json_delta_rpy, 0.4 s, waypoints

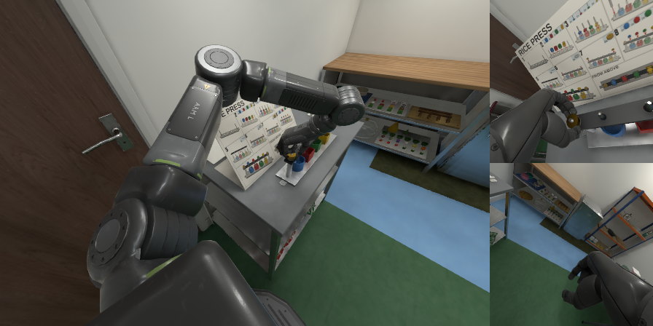R 475 -371 322, 0 0 -100, 100 0 0, 12, tips 14 28 125, 15 66 126, 6 43 74, -10 41 66, -22 39 60. L 478 305 129, 0 0 -100, 44 -90 0, 22, tips 16 -29 124, 23 -66 125, 6 -66 125, -10 -40 63, -21 -39 57. Base. Head 50 41. Camera 98 63 519, 42 58 -70, 76 -64 -8

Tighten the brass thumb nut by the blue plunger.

{"right": {"position": {"x": -1.0, "y": 0.0, "z": 0.4}, "rotation": {"roll": 0.0, "pitch": -0.1, "yaw": 0.0}, "thumb": {"thumb_x": 0.1, "thumb_y": -0.1, "thumb_z": 0.0}, "index": {"index_x": -0.2, "index_y": -0.2, "index_z": -0.1}, "middle": {"middle_x": -0.1, "middle_y": 0.0, "middle_z": -0.2}, "little": {"little_x": 0.5, "little_y": -0.2, "little_z": -0.7}}, "left": {"position": {"x": -0.9, "y": 1.1, "z": 0.5}, "rotation": {"roll": 0.0, "pitch": 0.1, "yaw": -46.5}, "grip": 0.06, "thumb": {"thumb_x": -0.5, "thumb_y": -11.7, "thumb_z": -2.6}, "index": {"index_x": -0.6, "index_y": 4.3, "index_z": -0.8}, "middle": {"middle_x": 0.3, "middle_y": 7.0, "middle_z": -1.9}, "ring": {"ring_x": 0.1, "ring_y": 0.1, "ring_z": -4.8}, "little": {"little_x": 0.4, "little_y": 0.0, "little_z": -2.8}}, "base": {"forward": 0.2, "left": -0.2, "turn_left": 0.0}, "head": {"pan": -0.1, "tilt": 0.0}}
